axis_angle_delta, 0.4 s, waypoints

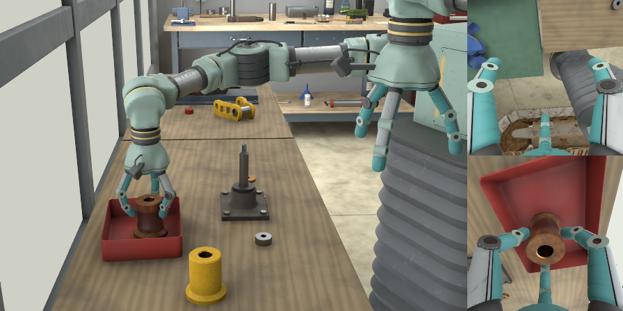R 639 -333 917, 0 0 -100, 44 -90 0, 57, tips 0 -37 146, 32 19 147, -31 18 146. L 421 152 1173, 0 0 -100, 0 -100 0, 142, tips 0 82 147, 71 -41 147, -71 -41 147. Base. Camera 1002 746 1448, -44 -83 -34, -89 46 0

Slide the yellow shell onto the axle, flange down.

right position: -0.1 0.1 1.1; rotation: 0.04 1.00 0.05 0.1; gripper: 8.8; thumb: 0.0 -1.5 0.0; index: 1.3 0.8 0.0; middle: -1.4 0.8 0.0
left position: 0.0 0.0 0.0
base: 0.0 0.0 0.0
